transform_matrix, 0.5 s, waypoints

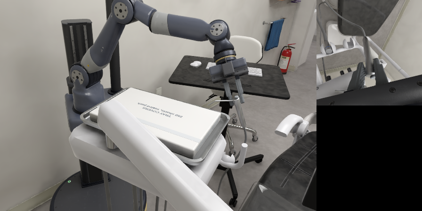R 609 387 1165, 64 1 -77, 45 81 38, 21. Camera 1175 -100 1528, -81 33 -48, 36 93 3
matrix: -0.627 0.449 0.636 0.609 0.590 0.807 0.012 0.387 -0.508 0.383 -0.771 1.165; gripper: 0.021

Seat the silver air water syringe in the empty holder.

matrix: -0.769 0.236 0.594 0.624 0.267 0.963 -0.037 0.387 -0.581 0.130 -0.804 1.115; gripper: 0.001
